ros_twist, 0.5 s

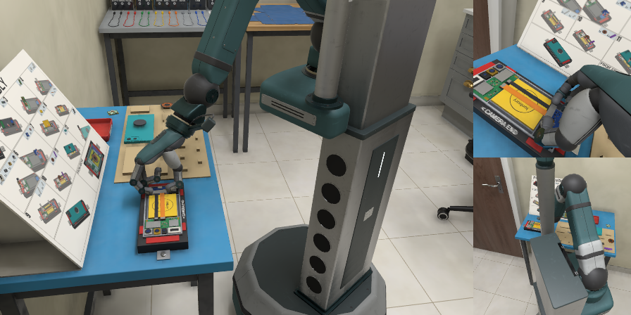R 41 581 25, -32 16 -93, 45 90 0, 14, tips 18 25 107, 17 65 108, 7 43 69. Base. Camera -560 935 542, 61 -59 -53, -68 -73 3

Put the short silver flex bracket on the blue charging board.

twist: {linear: {x: 0.000, y: 0.000, z: 0.002}, angular: {x: -0.03, y: 0.06, z: -0.08}}
gripper: {position: 0.011}
thumb: {thumb_x: 0.000, thumb_y: 0.000, thumb_z: 0.000}
index: {index_x: 0.000, index_y: 0.000, index_z: 0.000}
middle: {middle_x: 0.000, middle_y: 0.000, middle_z: 0.000}
cmd_vel: {linear: {x: 0.000, y: 0.000}, angular: {z: 0.000}}
